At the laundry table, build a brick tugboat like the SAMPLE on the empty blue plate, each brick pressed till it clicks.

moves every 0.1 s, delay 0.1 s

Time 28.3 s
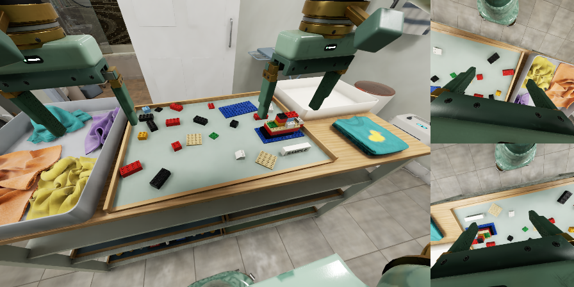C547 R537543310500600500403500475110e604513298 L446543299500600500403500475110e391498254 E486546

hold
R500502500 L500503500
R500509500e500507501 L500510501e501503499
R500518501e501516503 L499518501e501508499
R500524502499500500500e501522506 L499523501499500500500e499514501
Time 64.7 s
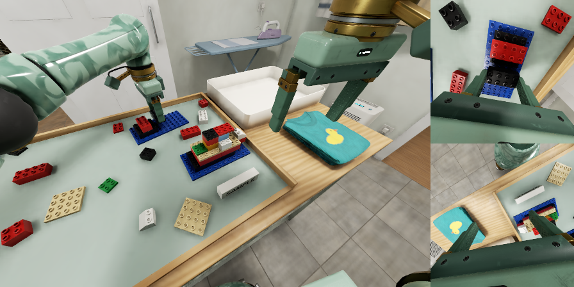C547 R540542299500600500403500475110e607512293 L448575352500600500439500579062e426528284 E486546

L499503499500499500500
L499507499
L499508499
L500507499
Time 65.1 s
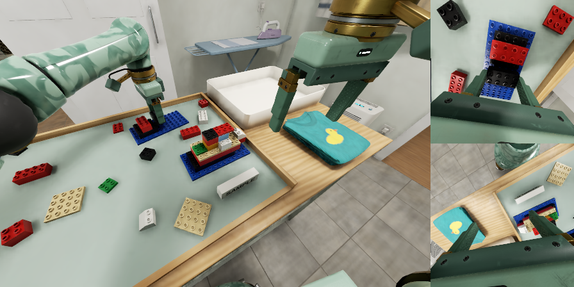C547 R540542299500600500403500475110e607512293 L448577352500600500438500578062e425529284 E486546

L499507498
L499508498
L499507499
L499504499
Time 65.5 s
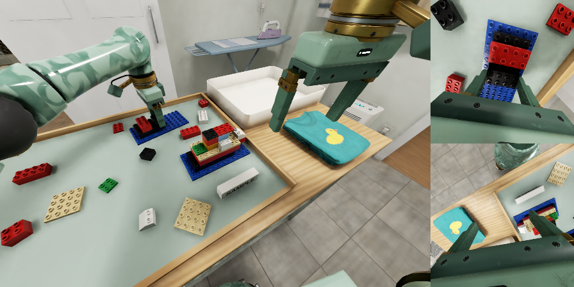C547 R540542299500600500403500475110e607512293 L448580352500600500438500579062e424531284 E486546

hold
L500501499
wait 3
L500504499
L499508500
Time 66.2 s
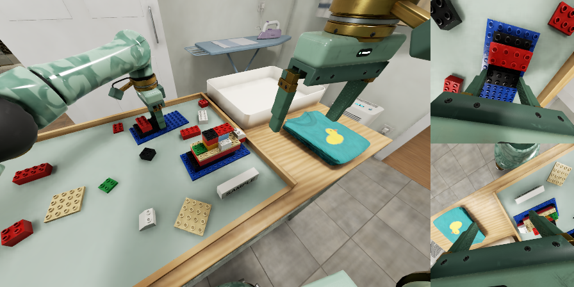C547 R540542299500600500403500475110e607512293 L447581352500600500438500578062e423531284 E486546

L499511500
L499514500
L499514500
hold
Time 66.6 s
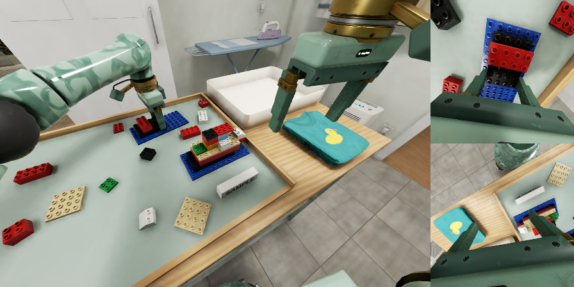C547 R540542299500600500403500475110e607512293 L447582352500600501438499578063e423532285 E486546

hold
L499506500
L499501499499500500512
L499500499
hold
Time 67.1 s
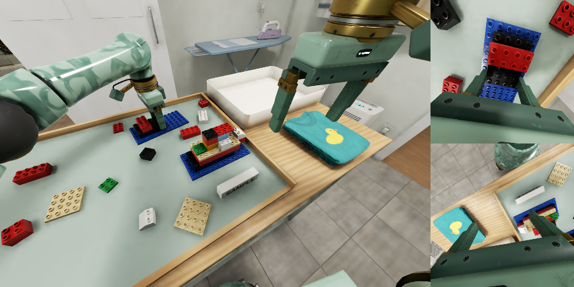C547 R540542299500600500403500475110e607512293 L447582352500600500438500578070e423532284 E486546

hold
L501497499
L500488500
L501477499500499500500
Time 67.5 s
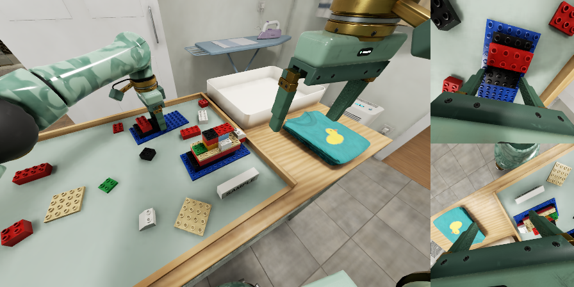C547 R540542299500600500403500475110e607512293 L447582352500600500438500578074e423532284 E486546

L504470498501492500500
L509469496500482500500
L520480492500471500500e509479499
L531493488500463500507
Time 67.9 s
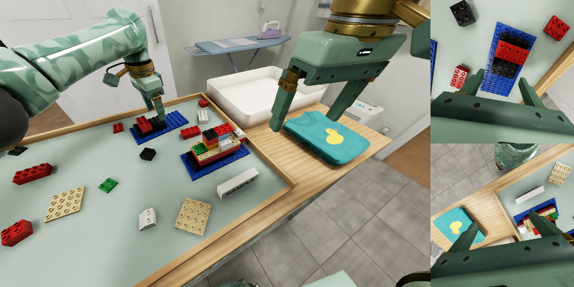C547 R540542299500600500403500475110e607512293 L449570351500600500428500569074e426525284 E486546

L534501486500459500500
L535504486500458500500
L535505487500458500500
L534506487500458499500e512496501
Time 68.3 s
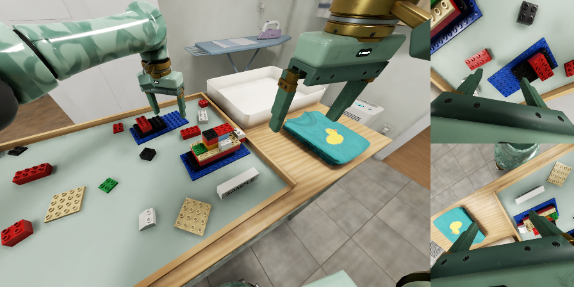C547 R540542299500600500403500475110e607512293 L464570346499600500401499516081e429519283 E486546

L529510489500462499500
L521514492500469499500
L511512495500482499500
L503508498
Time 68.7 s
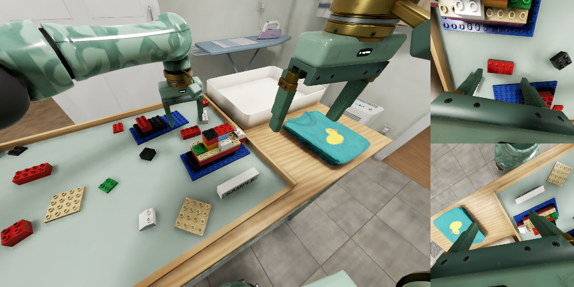C547 R540542299500600500403500475110e607512293 L476574341500600500408500460081e434518283 E486546

L499504500
L500502500500500500500
hold
hold
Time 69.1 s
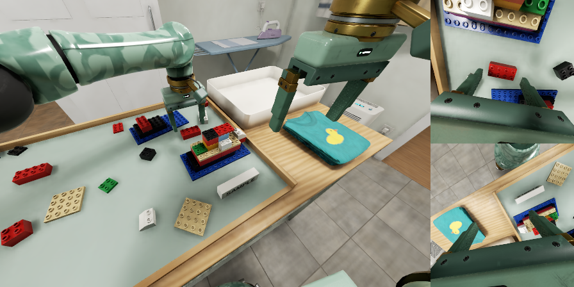C547 R540542299500600500403500475110e607512293 L477577341500600500411500455081e434519283 E486546

hold
L500509499500500500496
L500517499
L500516499
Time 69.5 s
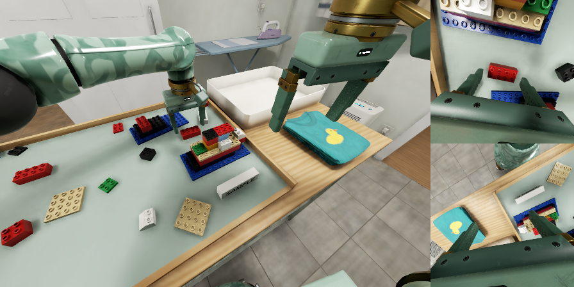C547 R540542299500600500403500475110e607512293 L477580341500600500411500455077e434519284 E486546

L500510499500499500500
L499505499
L499502500500500500460
L500500500500500500460
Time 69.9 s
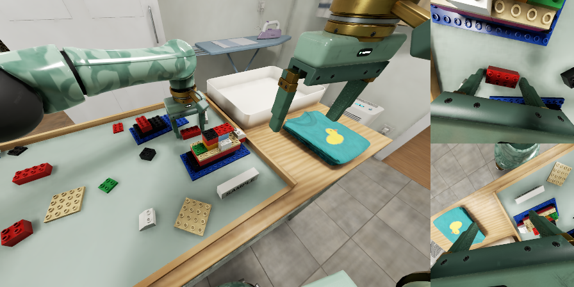C547 R540542299500600500403500475110e607512293 L477584341500600500411500454065e433522284 E486546

L500500500500500500490
L500500499500500500490
L500497499500500500490
L500486499
L498473500500504500500
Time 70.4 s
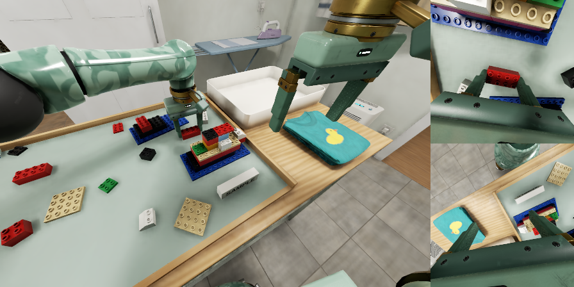C547 R540542299500600500403500475110e607512293 L477583341500600500411500455062e434521284 E486546

L488467503500521500500
L475469507500538500500
L464478510500546500500
L458486511500547500500
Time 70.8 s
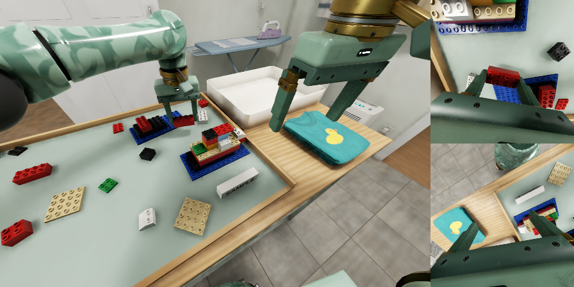C547 R540542299500600500403500475110e607512293 L471571343500600500401500484062e431519283 E486546

L456490511500547500500
L457492511501547501500
L463499510501542501500
L471507508500535501500
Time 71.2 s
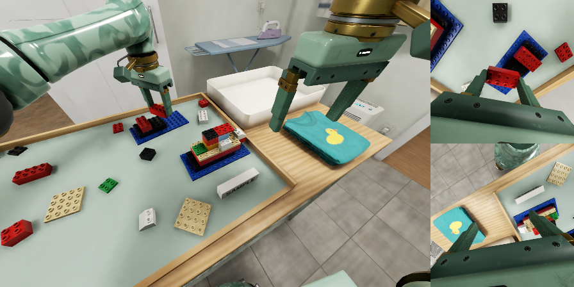C547 R540542299500600500403500475110e607512293 L453566348501600500416500554062e423523283 E486546

L484509504500521501500
L495507501e496502498
L500504499
L501502499
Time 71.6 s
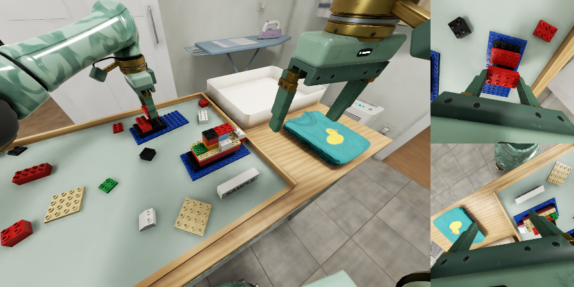C547 R540542299500600500403500475110e607512292 L444569350500600500438500578062e421527283 E486546

hold
hold
hold
L501503499
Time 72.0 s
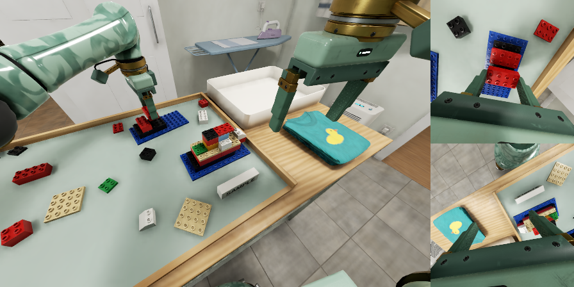C547 R540542299500600500403500475110e607512293 L444570350500600500438500578062e421527283 E486546

L502507499
L501508499
L500507499
L499508499
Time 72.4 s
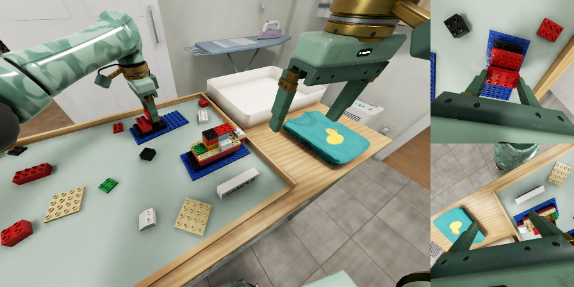C547 R540542299500600500403500475110e607512293 L445573350500600500438500578062e421528283 E486546

L499508498
L499506498
L499504499
hold
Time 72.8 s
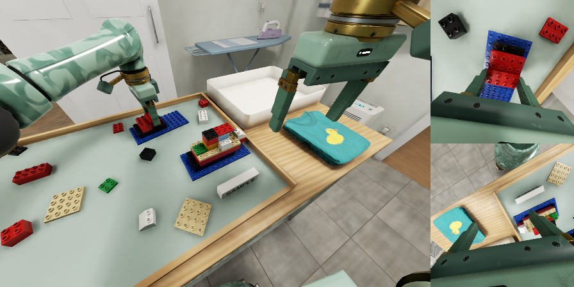C547 R540542299500600500403500475110e607512293 L444576349500600500438500578062e419530283 E486546

L500500500
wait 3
L500504499
L500507499500500499500
L500510500
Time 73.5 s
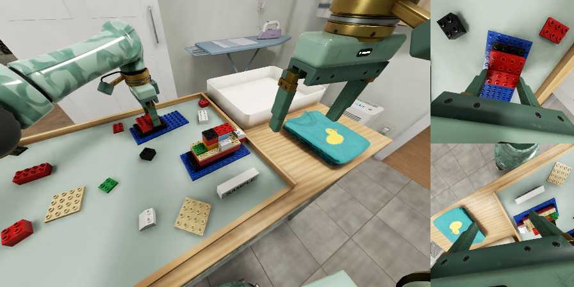C547 R540542299500600500403500475110e607512293 L444577350500600500438500578062e419531283 E486546

L500513500498500500500
L500514500
hold
hold
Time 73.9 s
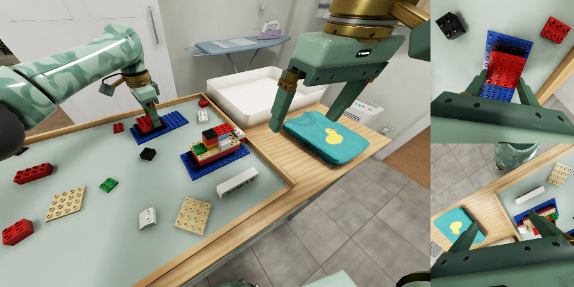C547 R540542299500600500403500475110e607512293 L444578350500600500438500578062e419531283 E486546

L500505500500500500500
L500501499500500500512
L500500499
hold
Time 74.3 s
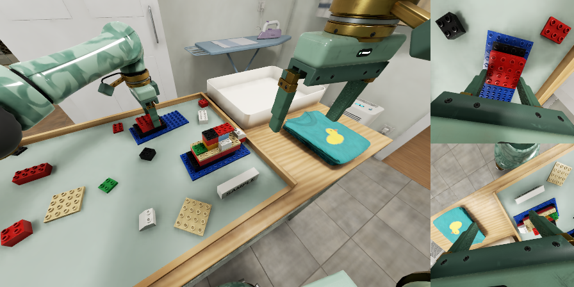C547 R540542299500600500403500475110e607512292 L444578349500600500438500578075e419531282 E486546

hold
L500496499
L501482498500499500500
L504469493501497500500
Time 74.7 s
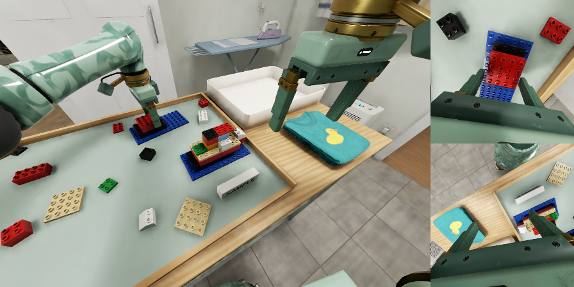C547 R540542299500600500403500475110e607512293 L444576349500600500438500578074e419531282 E486546

L514474476501494500500
L523487458500490500500
L527497450499488500500
L529502448499488499492
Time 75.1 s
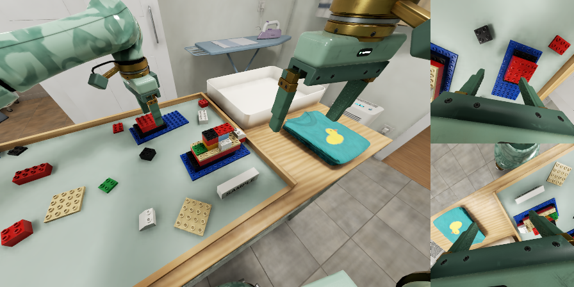C547 R540542299500600500403500475110e607512293 L453567334500600501427499569074e410522277 E486546

L529504448499489499500
L529503448499489500500
L529503448499488500500
L529503448499488499500
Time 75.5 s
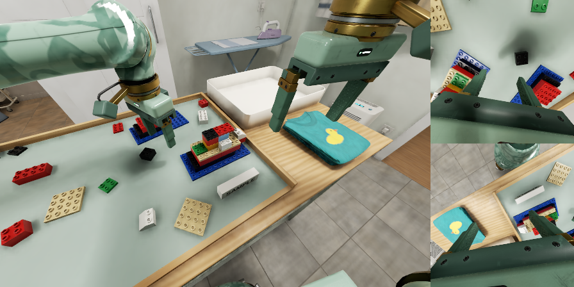C547 R540542299500600500403500475110e607512293 L465569315500600502418499557066e405517274 E486546

L529503448498489499500
L529503449498489499500
L529503449499488500500
L528504449499488500500
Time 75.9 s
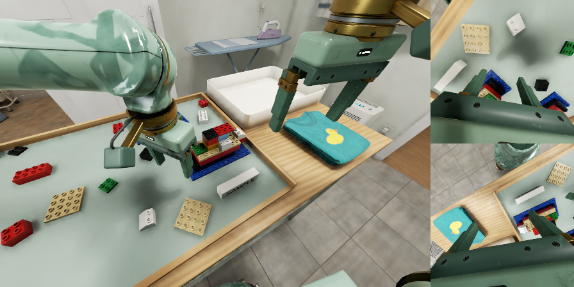C547 R540542299500600500403500475110e607512293 L477570292500600501409500541066e408509272 E486546

L525509456499490499500
L519513466499492499500
L511512480499495499500
L504509493
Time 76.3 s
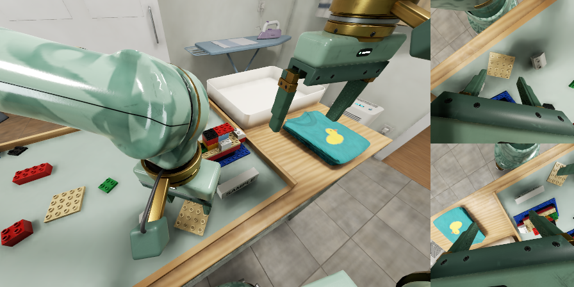C547 R540542299500600500403500475110e607512293 L486574276500600501404500528066e416502272 E486546

L501505499
L500503499
hold
hold
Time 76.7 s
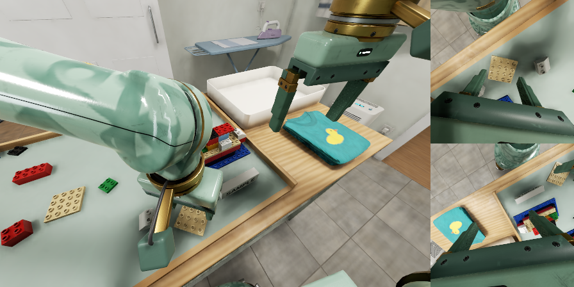C547 R540542299500600500403500475110e607512293 L487576275501600500404501528066e417503273 E486546

hold
L501506500500500501496
L501512500
L501512499
L500509499
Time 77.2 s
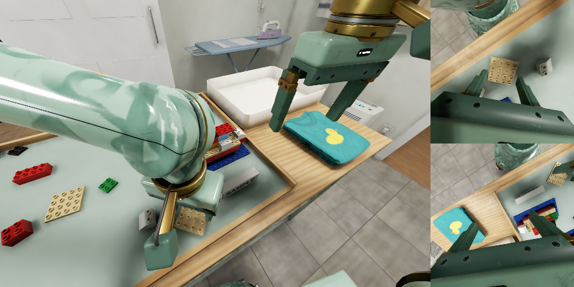C547 R540542299500600500403500475110e607512293 L487579275500600500404500528062e418505274 E486546

L499507499
L500507500
L500505500
L500502500500500500460
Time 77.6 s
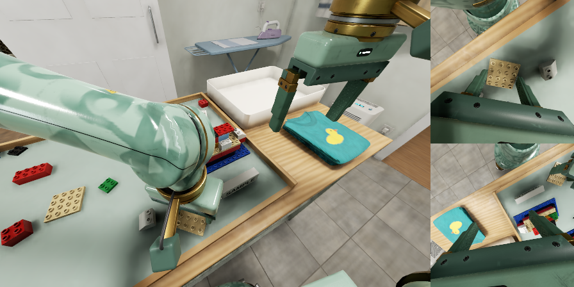C547 R540542299500600500403500475110e607512293 L487583275500600500404500528062e419507276 E486546

L500501499500500500460
L500500499500500500490
L500500499500500500490
L500497500501501500490
L498484503500503500500
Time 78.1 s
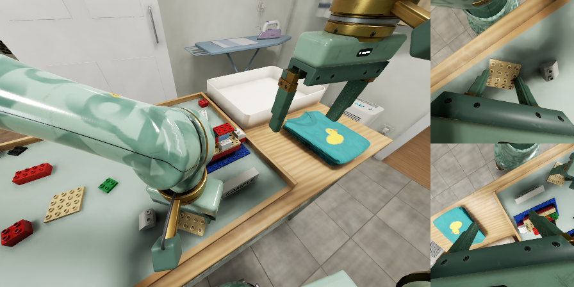C547 R540542299500600500403500475110e607512293 L487584275500600500404500527056e419507276 E486546

L494471509500505500500
L484473525500508500500
L475482539500510500500
L470489547500511500500e477516497
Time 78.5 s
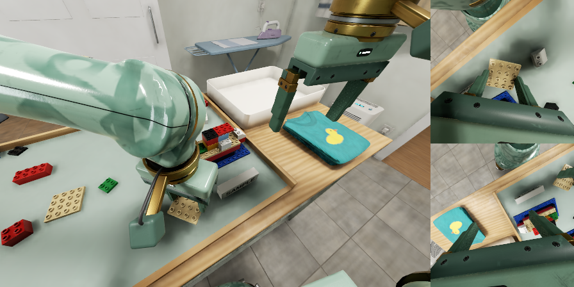C547 R540542299500600500403500475110e607512293 L484574281500600500406500535056e414505273 E486546

L469491548501511501500e481517499
L470491548501511501500e485518500
L470491548501511500500e491514501
L469492548501511500500e495512502
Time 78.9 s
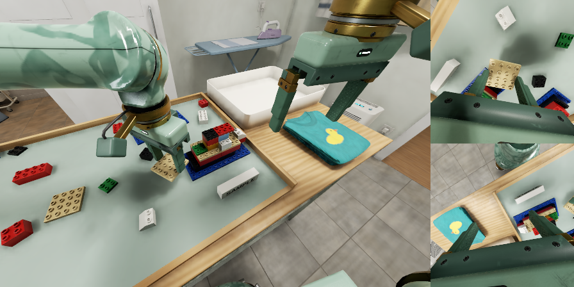C547 R540542299500600500403500475110e607512293 L470570301500600500414500551056e405512272 E486546

L469492549501511501500e500513505
L470492549501511501500
L470492548501511501500
L470492548501511501500
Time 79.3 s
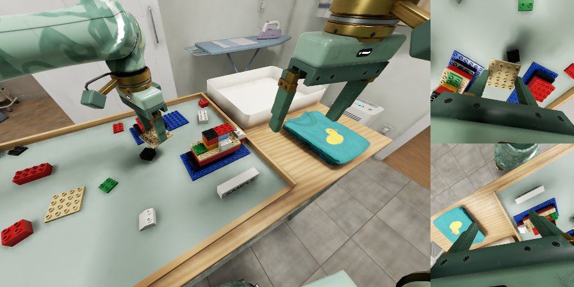C547 R540542299500600500403500475110e607512293 L457566323501600499424501565056e405518274 E486546

L471493547501510500500
L475501541502509500500
L480509532502508501500
L489511517501505501500
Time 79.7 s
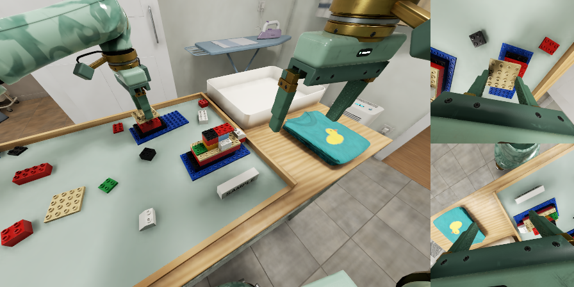C547 R540542299500600500403500475110e607512293 L444564343501600499435501576056e413522279 E486546

L498508505
L501505500
hold
L500501500
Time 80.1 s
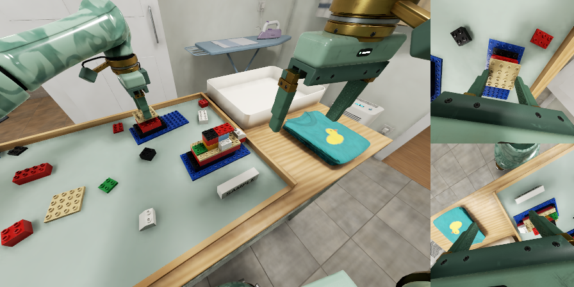C547 R540542299500600500403500475110e607512293 L441568347501600500438500578056e416526281 E486546

hold
hold
hold
L501503499
L501507499500500501500
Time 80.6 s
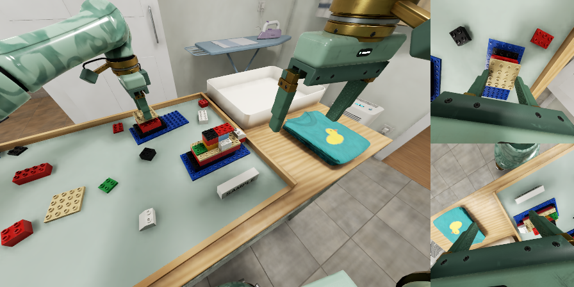C547 R540542299500600500403500475110e607512293 L441569347501600500438500578056e416526281 E486546

L501507499
L501505499
hold
hold
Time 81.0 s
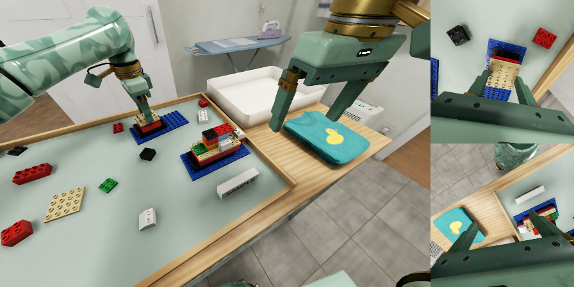C547 R540542299500600500403500475110e607512293 L442571347500600500438500578056e415527281 E486546

hold
hold
L500500500
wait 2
L499501499
hold
L499501499
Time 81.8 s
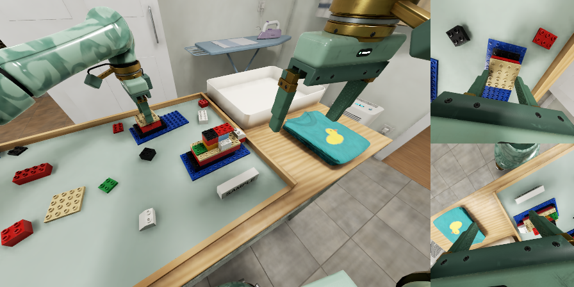C547 R540542299500600500403500475110e607512293 L441572347500600500438500578056e415527281 E486546

L499501499
L500505499
L500509500
L500515500499500500500
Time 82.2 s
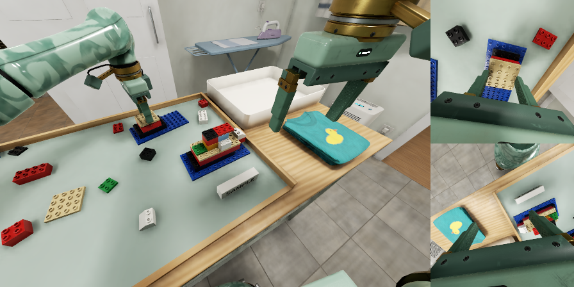C547 R540542299500600500403500475110e607512293 L441572347500600501438499578056e415528281 E486546

L500519500498500500500
L500518500
L500518500
hold
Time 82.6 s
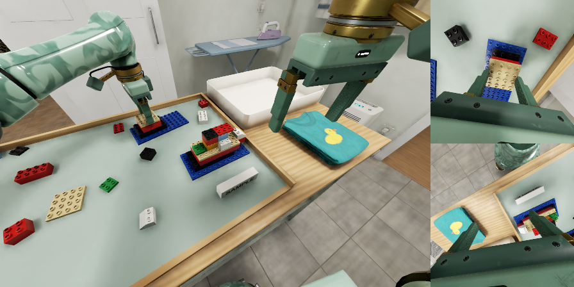C547 R540542300500600500403500475110e607512294 L441573348499600500438499578057e415529282 E486546

hold
L500518500498500498500
L500519500497500498500
L500520500497500498500
